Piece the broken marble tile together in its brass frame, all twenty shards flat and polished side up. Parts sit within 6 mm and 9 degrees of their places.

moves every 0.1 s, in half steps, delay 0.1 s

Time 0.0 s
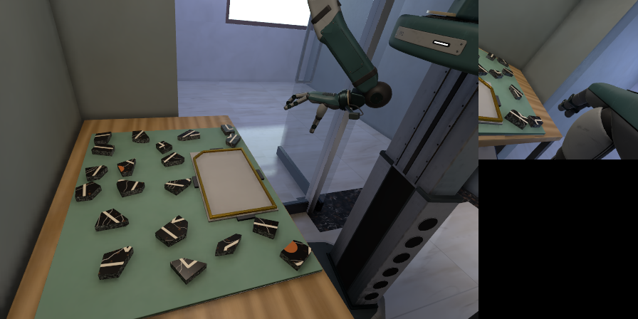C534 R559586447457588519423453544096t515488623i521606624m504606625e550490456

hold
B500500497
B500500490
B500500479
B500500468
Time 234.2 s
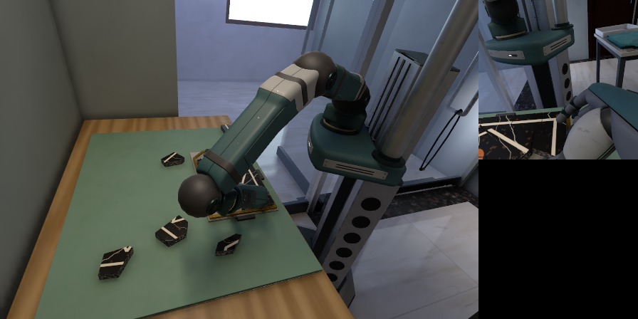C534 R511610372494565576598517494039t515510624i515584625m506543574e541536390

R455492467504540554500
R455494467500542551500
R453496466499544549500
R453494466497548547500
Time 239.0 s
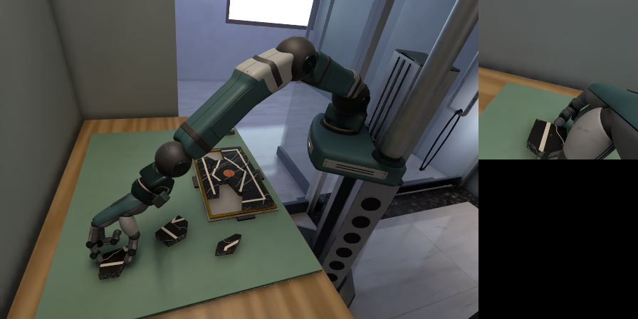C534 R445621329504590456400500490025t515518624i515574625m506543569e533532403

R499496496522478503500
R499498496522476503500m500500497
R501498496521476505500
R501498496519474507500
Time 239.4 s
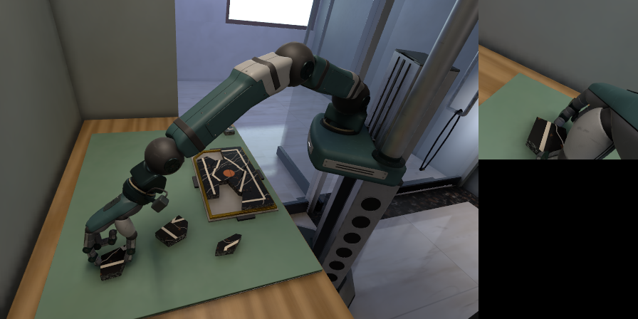C534 R445621328508595471403500476025t515519624i515574625m506543566e532535402

R501498496519474509500m500501498
R501500496519474509500
R501498496515478506500
R500494498511482505500
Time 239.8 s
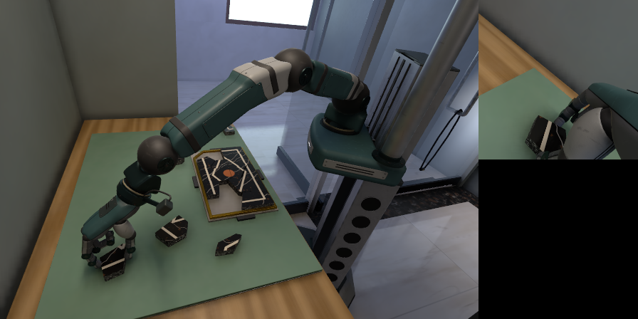C534 R445621328506599486410500457025t515519624i515574625m506544563e532537400

R500476500507490504500
R503454503
R521442517499504498500
R541442534497508495500
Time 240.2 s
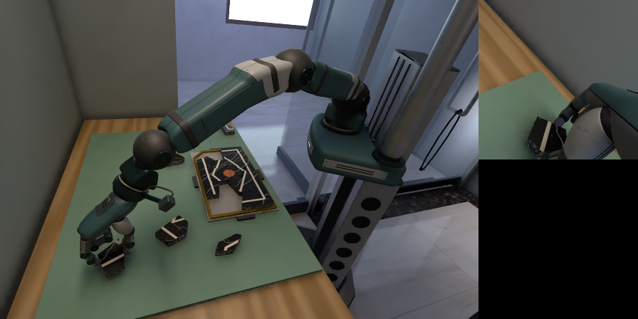C534 R445615329505600492413500450025t515519624i515574625m506544563e534532401

R558454549496510493500
R570472560496512491500
R577484566496514489500
R579488566496516489500
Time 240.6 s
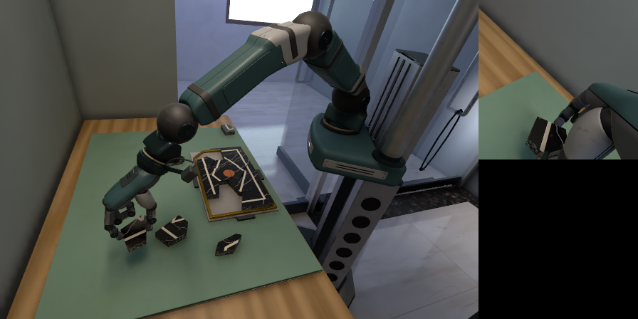C534 R456607338508599489410503456025t515519624i515574625m506544563e540516407

R579492564496516489500
R579496564496514489500
R579500566496514489500
R581502567496516489500
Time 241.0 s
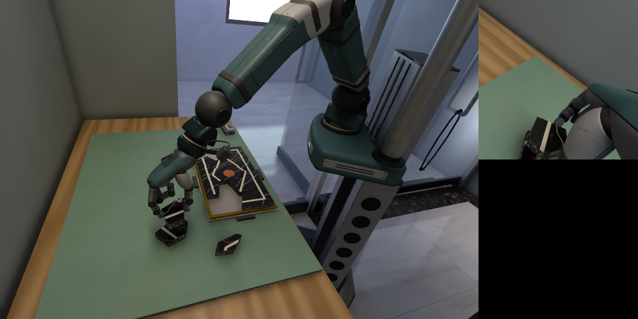C534 R474605351514598484406508466025t515519624i515574625m506544563e550501415

R579504566496516489500
R577508566496516491500
R577514564496516491500
R574518561498514491500
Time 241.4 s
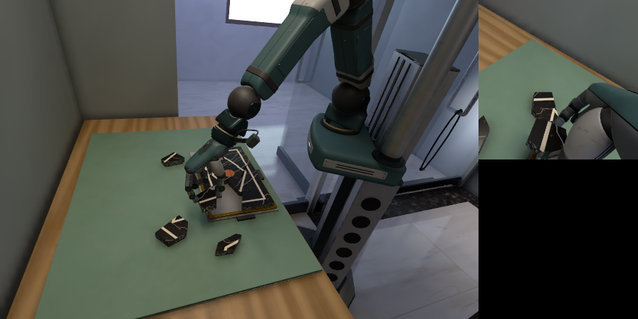C534 R491606365518596479404513477025t515519624i515574625m506544563e560492423

R558524549498512491500
R541526534499510494500
R523518518
hold
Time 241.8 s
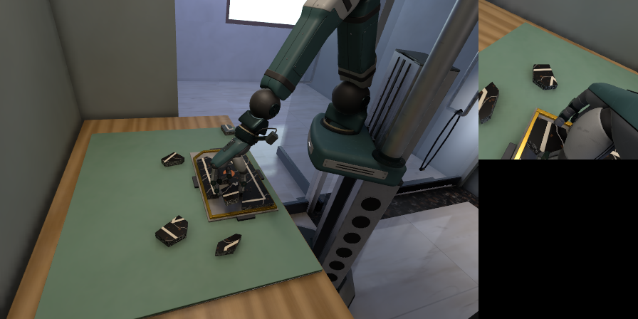C534 R504611376521594475403518486025t515519624i515574625m506544563e566488427

hold
hold
R500506502500502500500
R500510502498504500500
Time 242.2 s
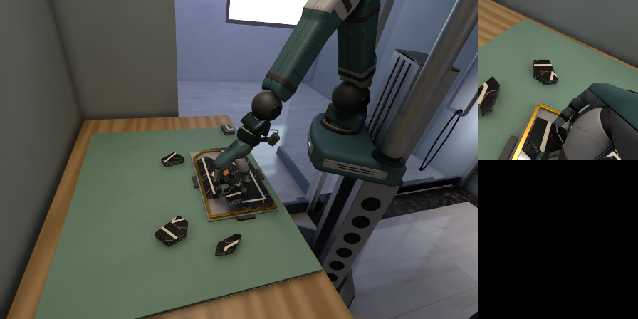C534 R505612377522594475403519486025t515519624i515574625m506544563e566488427

R500512500t502511498m500501499
R500514500
R500514500
R500514500
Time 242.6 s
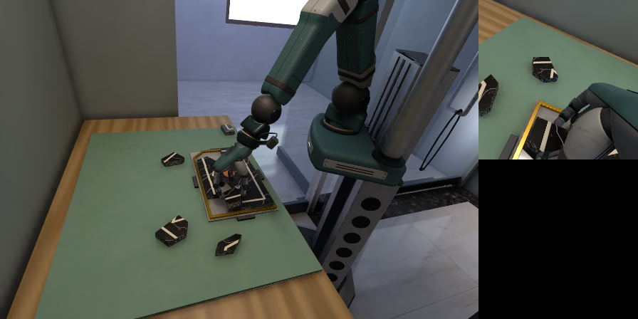C534 R505615377521594474403519488026t515519624i515574625m506545562e564489426

R500512500
R500512500
R500508500
R502504500
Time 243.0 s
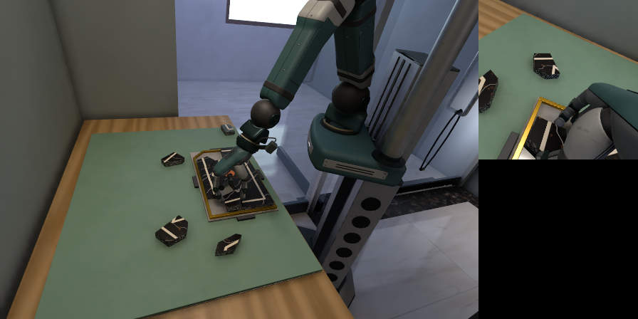C534 R505618377521594474403519488026t516519624i515574625m506545562e562490425

hold
R504500499t501508499i501492499
R502500499t500503500i500497500
R500500500500500502500t500499500i500501500
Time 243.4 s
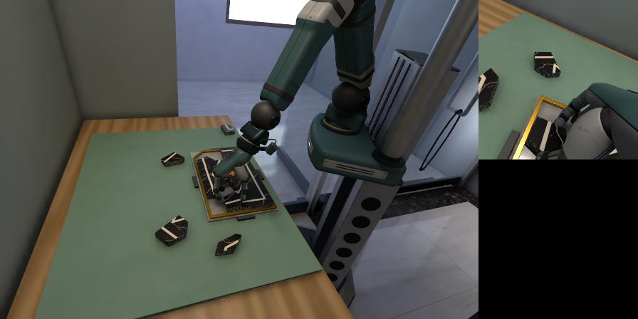C534 R505618376521594474403519488026t516519624i515574625m506545562e561491425

R500500500t500497500i500503500
R502500500500500500500t500496500i500504500
Rm500500501
Rm500499505
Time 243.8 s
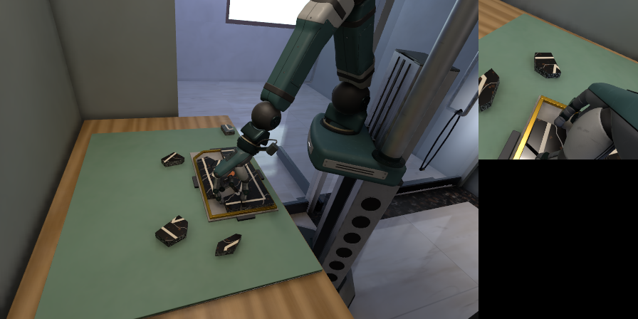C534 R505618376521594473402518488031t515516624i515577626m506545562e562491425

Ri500501500m500499506
Ri500501500m500500506
Rm500500506
Rm500500505
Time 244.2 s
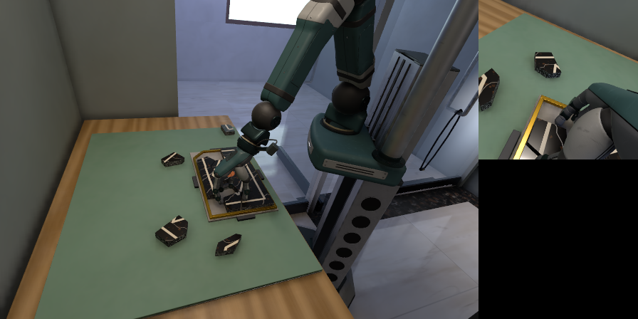C534 R505618376521594473402518488032t515514625i515579626m506544568e562491425

Rm500499505
hold
hold
R502500500
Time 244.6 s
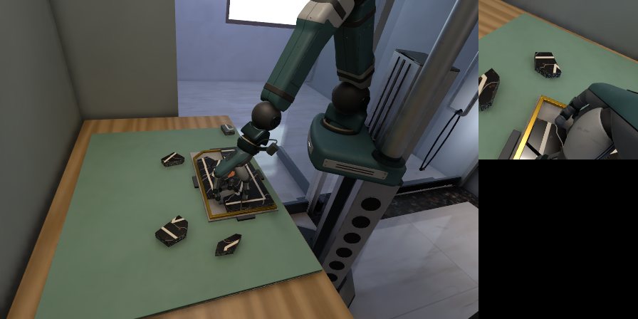C534 R505618376521594473402518488032t515514625i515579626m506543574e562491425

R506500501
R508498502
R507498504
R503496503
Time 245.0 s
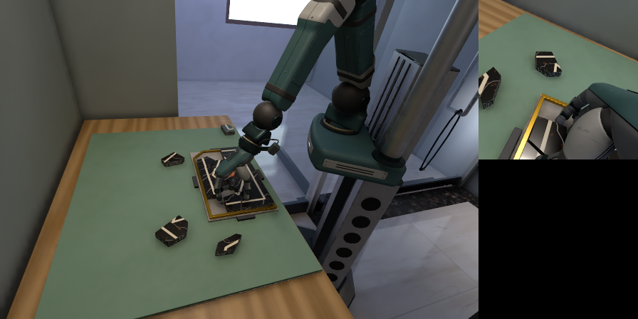C534 R507618377521594473403518487032t515514625i515580626m506543574e562490425

R500492500
R495476503500502500500
R487460511500504502500t500494500i500506500
R464460530499510504500t500491500i500509500
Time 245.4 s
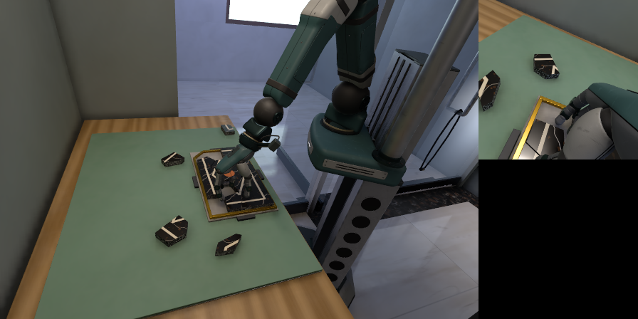C534 R506615377521594473402518488033t515514625i515580626m506543574e564489426

R441472550499514506500
R428484561498518508500
R424490568498518508500
R423494572500518508500
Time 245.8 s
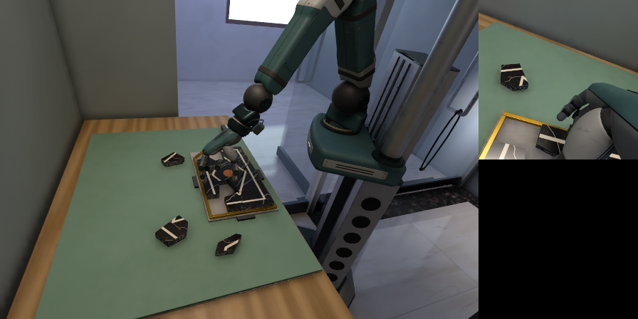C534 R493609388513594470401514499045t515505625i515588626m506543574e564487431

R425498575500518508500
R426502577500518508500
R428506579500518508500
R430508580500516508500
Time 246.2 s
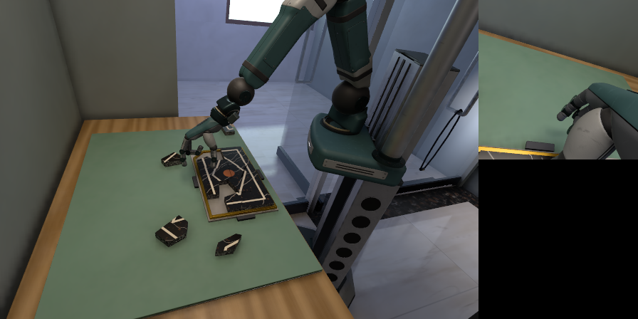C534 R477609403504595468401508512046t515505625i515588626m506543574e558489436

R432512578502516509500
R436518579502514509500
R439522576502514507500
R455530559501510506500
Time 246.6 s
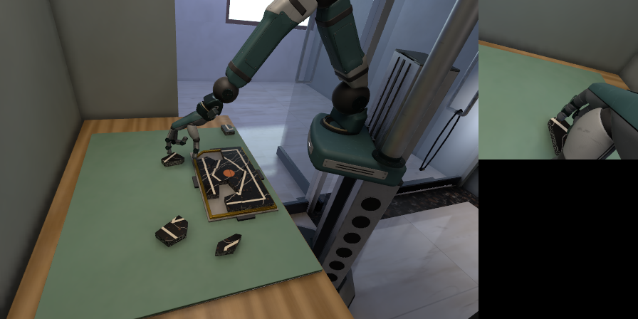C534 R461613420495595469403502524046t515505625i515588626m506543574e548495441

R470534540501506504500
R487522521501504502500
R496508509
hold
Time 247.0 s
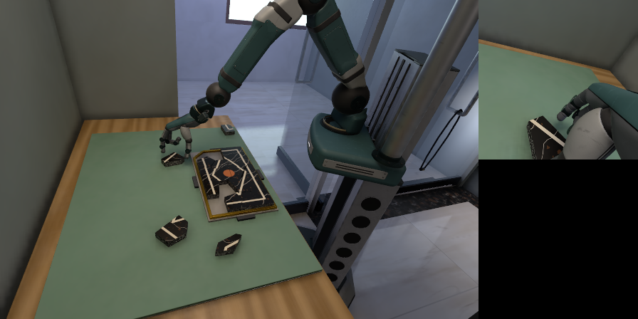C534 R457617425492595470404500528046t515505625i515588626m506543574e543498443

R501500502
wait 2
R500506500
R500514500t499505500i500496500
R500516500
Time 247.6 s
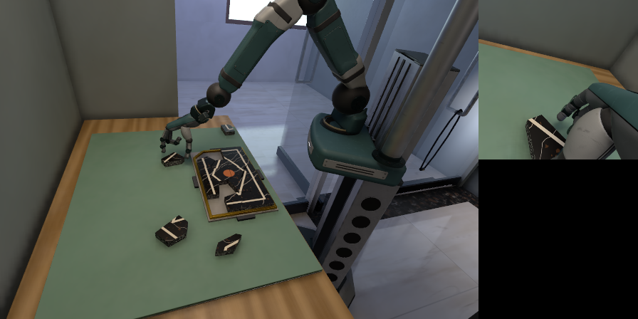C534 R457618426492595470404500528046t515505625i515588626m506543574e543499443

R500514500i500496500
R500508500t500504500i500496500
R500504500i500496500
Rt500503500i500496500
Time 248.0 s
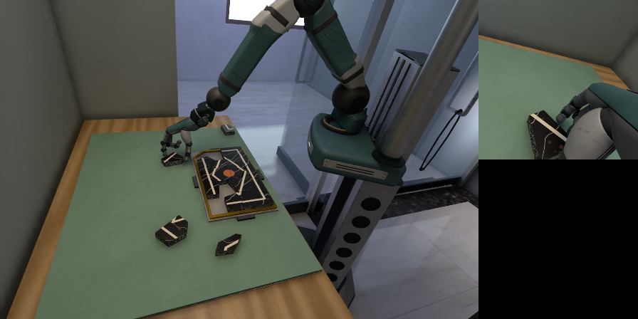C534 R457621426492595470404500528039t515510625i515584626m506543574e541500443

Rt500503500i500495500
Rt500503500i500495500
Rt501503500i500495500
Rt501502500i501498500
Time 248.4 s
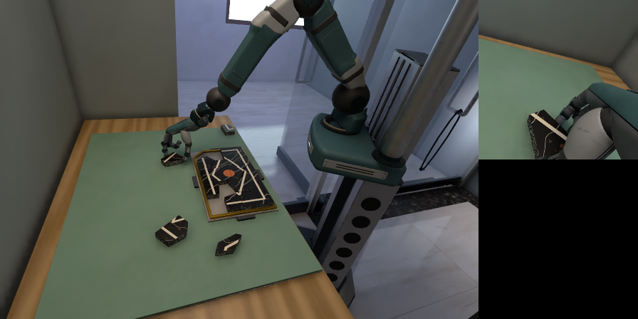C534 R457621426492595470404500528034t514512625i515579626m506543574e541500442

Rt501506499i501494499m500500498
Rt500510499i501490499m500500497
Rm500500497
R500500500502498500500t500512499i500489499m500500497
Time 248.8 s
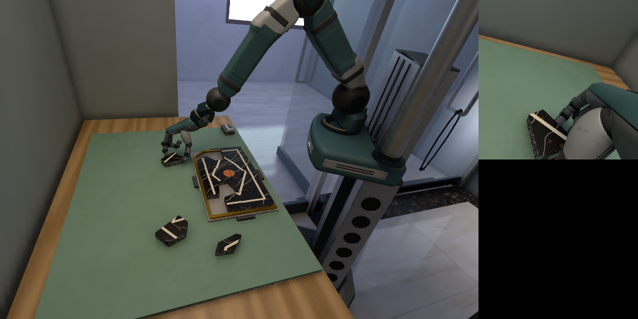C534 R457621426492595470404500528032t515513624i515577625m506543572e541500442

R500500500506492499500t501512499i501489498m500500497
R499498498513484497500m500500497
R497498495517476496500m500500497
R497498495521474497500
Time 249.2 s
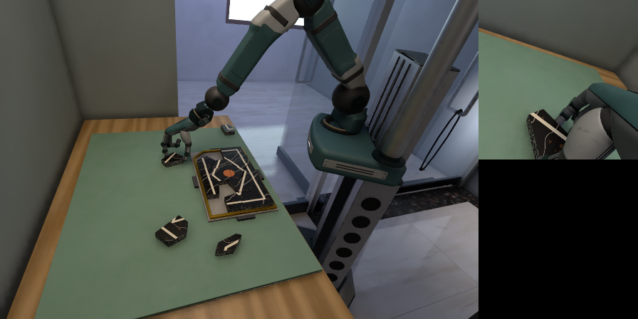C534 R457621426495597476402500519032t515514624i515577625m506543569e541500442

R499498498521472497500m500500497
R499498496521470499500
R499500496520470501500m500500497
R501500496520470501500
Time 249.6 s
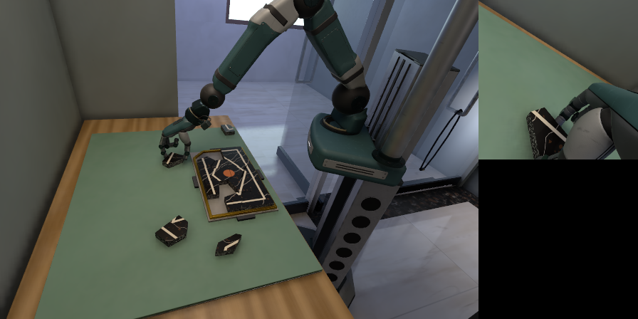C534 R457621425500600492400500498032t515514624i515577625m506544566e541500442

R501500496520470501500
R501500494520470503500m500501498
R501500494519470505500
R501500496519470507500
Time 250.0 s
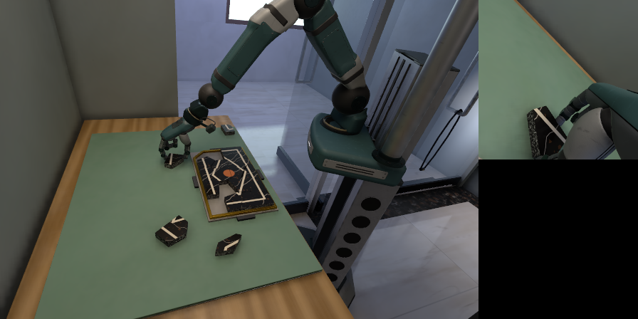C534 R457621425499600507403500476032t515514624i515577625m506544563e541501440

R503500497519472507500
R503500497519472509500
R503500497520470511500
R505500497520472511500
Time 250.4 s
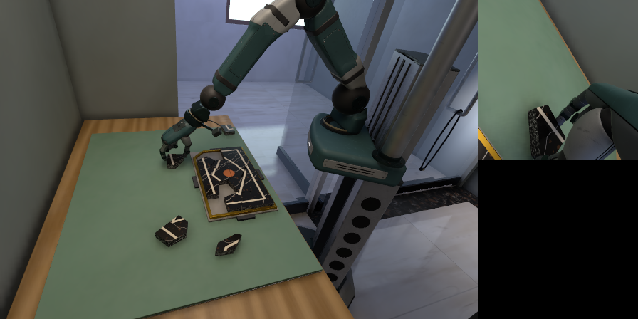C534 R457621425488597522412500453032t515514624i515577625m506545562e541500439

R505500497520472511500
R503502497520474513500
R504502499518478512500
R504498499514482511500
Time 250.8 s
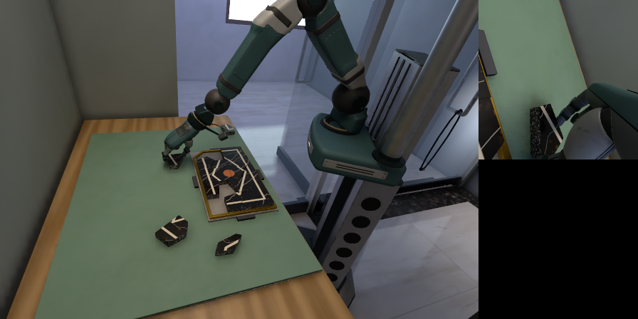C534 R457621425474591532422500437032t515514624i515577625m506545562e542500438

R502476499509490506500
R502452499502498500500
R505442495490512489500
R509448488480526479500
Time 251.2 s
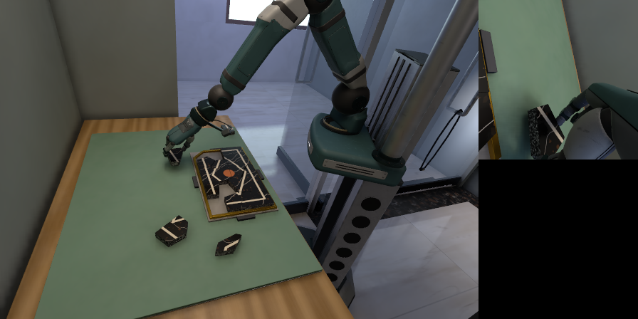C534 R458613424474591532423501436032t515514624i516577625m506545562e547496439

R510464482472536471500
R515480479471544466500
R518488477471550464500
R518492477473552465500
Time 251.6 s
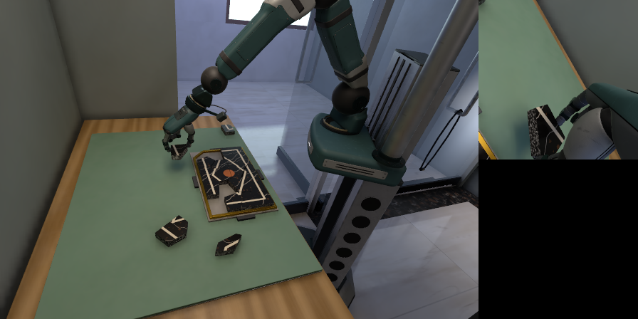C534 R462608420500598518410508458032t515514624i516577625m506545562e550494439

R519494480477552466500
R519496480479554466500
R521498480483556467500
R522498478487556468500
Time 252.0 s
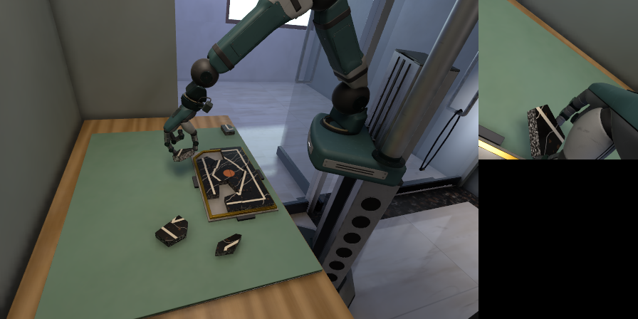C534 R467607414528596496404528493032t515514624i515577625m506545562e548495438

R524498479489558469500
R524500479493558468500
R525500479497558468500
R525500479501560469500
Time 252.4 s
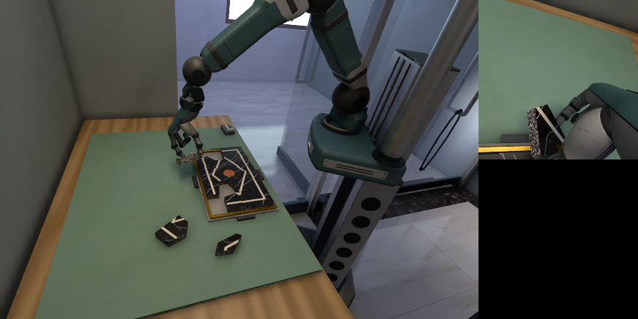C534 R473607409544586474419550529032t515514624i515577625m506545562e546497436

R527500480505560470500
R530502478509560471500
R530502478513560472500
R530500476517558473500
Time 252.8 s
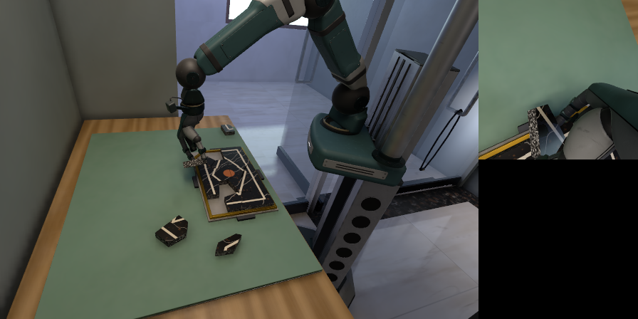C534 R480607403545577455457563565032t515514624i515577625m506545562e543500432

R530500476521556474500
R533502475526556475500
R533502475530556476500
R533500475534554479500
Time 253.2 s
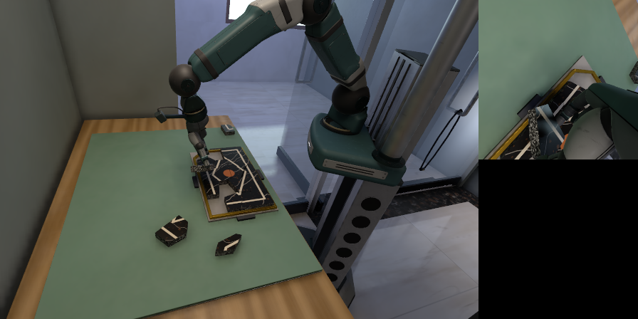C534 R487607397539578451501553585032t515514624i515577625m506545562e541504427

R533500473538552480500
R533502473543548484500
R531504472546546486500
R531504472548542489500
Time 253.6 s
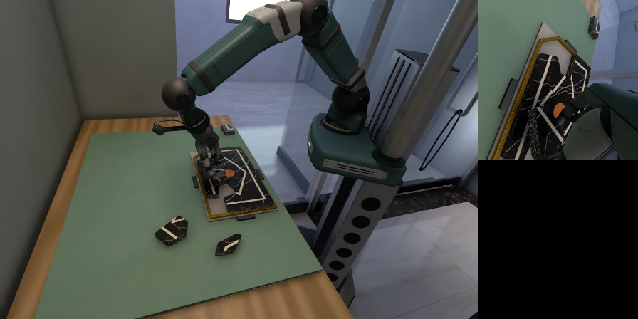C534 R493608392534586461535527590032t515514624i516577625m506545562e539508421

R532506471551540492500
R529510472553536494500
R524514477546528497500
R518516484537520501500
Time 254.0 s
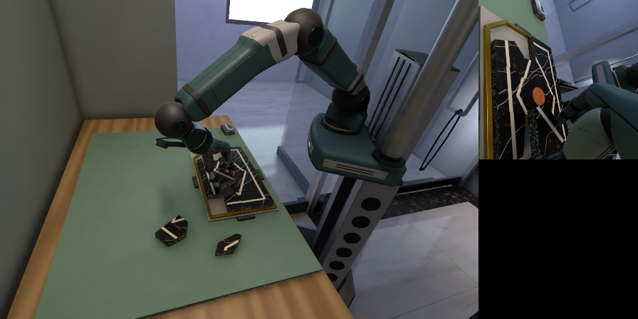C534 R499610387531594487559491580032t515514624i516577625m506545562e536518411

R510510492520512501500
hold
R500500502
hold
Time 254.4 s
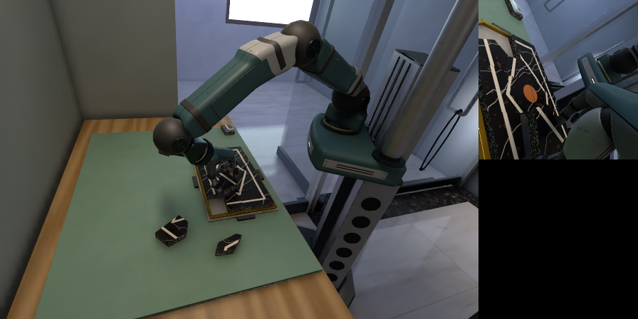C534 R501612386530595498565481574032t515514624i516577625m506545562e535524407

R502500500500500500500
R502504500502502500500
R501508502503504503500
R501512502
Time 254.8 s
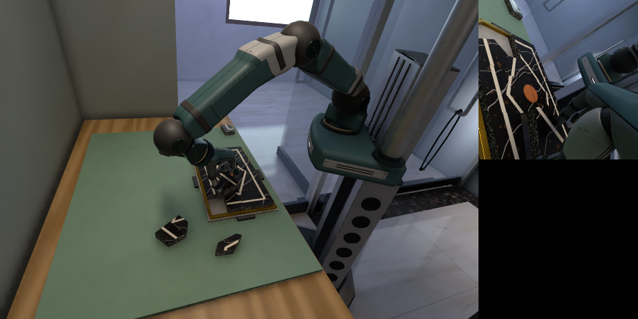C534 R501612386529596498566481573032t515514624i516577625m506545562e535524407

R502512500501502502500
R502514500
R500514500
R500514500
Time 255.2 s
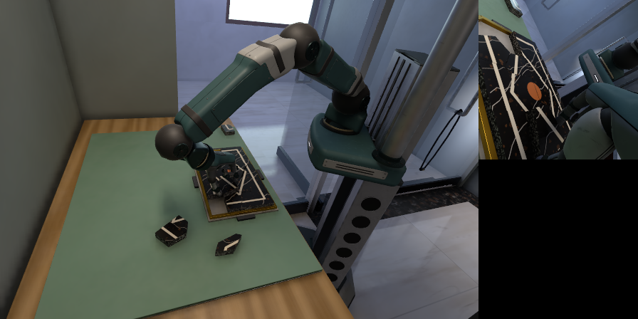C534 R501616386528596499567481572032t515514624i516577625m506545562e534525406

R500514500
R500510500
R500504500t500509499i500492499
Rt500503500i500497500
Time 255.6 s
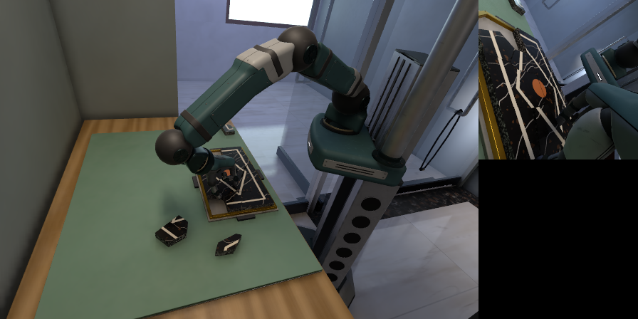C534 R501618386528596499567481572032t515514624i515577625m506545562e533526406

R500500500t500499500i500501500
Rt500497500i500503500
Rt500495500i500504500
Rt500497500i500504500m500500502
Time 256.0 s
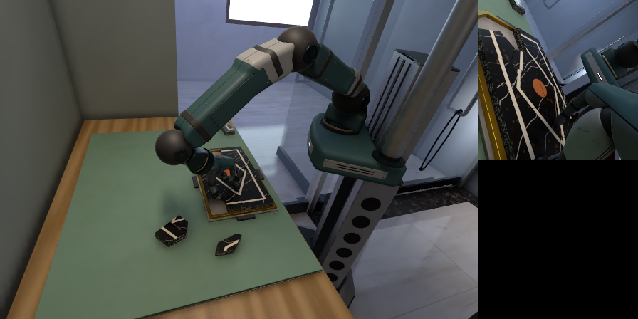C534 R501618386528596499567481572034t514512624i515579625m506545562e533526406

Ri500504500m500499506
Rt501500500
Rm500500506
Rm500500506
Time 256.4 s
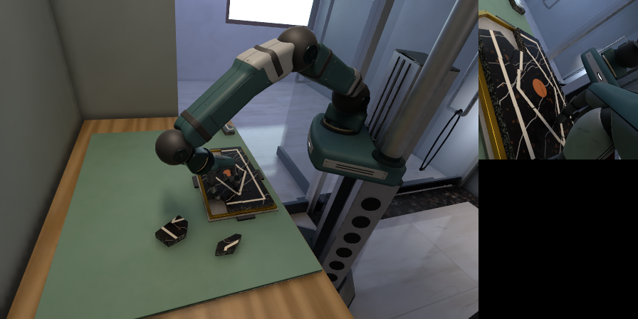C534 R501618386528596499567481572039t515510624i515583625m506543568e533526406

Rm500500505
Rm500500504
hold
hold
R503500503
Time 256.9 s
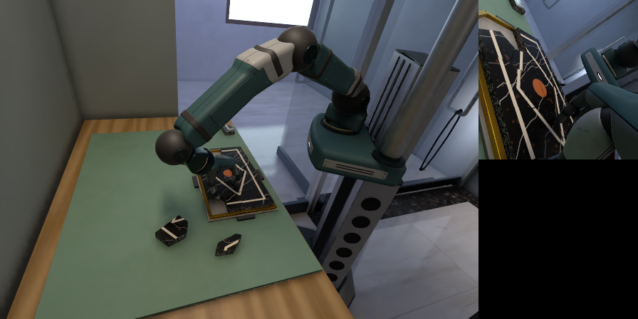C534 R501618386528596499567481572039t515510624i515583625m506544574e533526406

R507500506
R509500506
R509498504
R505496503
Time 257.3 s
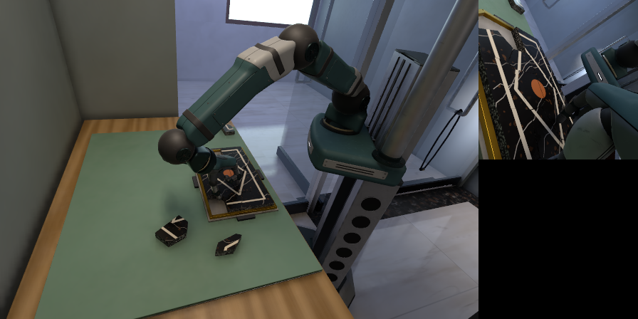C534 R503618387528596499567481572039t515509624i515583625m506544574e534525406

R500490500t500501500
R496472499496498499500
R495456497490492500500t499495500i500507500
R491460494473480500500t500485500i500515500
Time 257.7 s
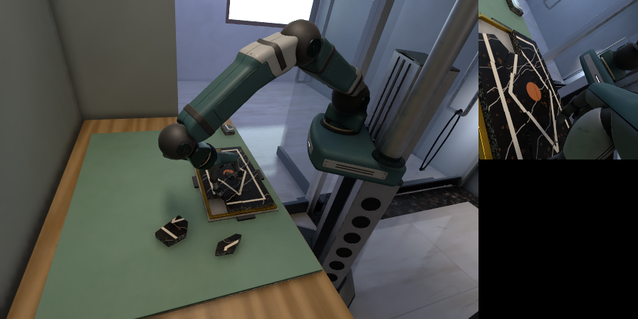C534 R503614387528596497566483573039t515510625i515583625m506544574e535523407

R484472490459468500500i500514500
R479482487452460501500
R477486484452456503500
R477490482454452503500
